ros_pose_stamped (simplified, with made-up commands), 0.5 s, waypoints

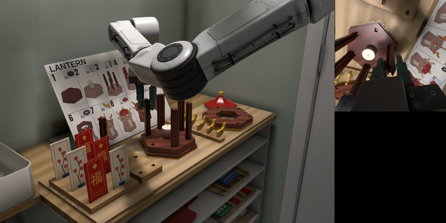R 798 84 145, 0 0 -100, 86 50 0, 27. Base. Camera 91 784 527, 62 -69 -38, -75 -66 -1
pose: {position: {x: 0.7984, y: 0.0843, z: 0.1446}, orientation: {x: -0.498, y: -0.867, z: -0.001, w: 0.000}}
gripper: {position: 0.0272}
base: {forward: 0.0000, left: 0.0000, turn_left: 0.000}

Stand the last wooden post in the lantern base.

pose: {position: {x: 0.7992, y: 0.0895, z: 0.1728}, orientation: {x: -0.524, y: -0.852, z: 0.000, w: 0.000}}
base: {forward: 0.0005, left: -0.0002, turn_left: 0.000}
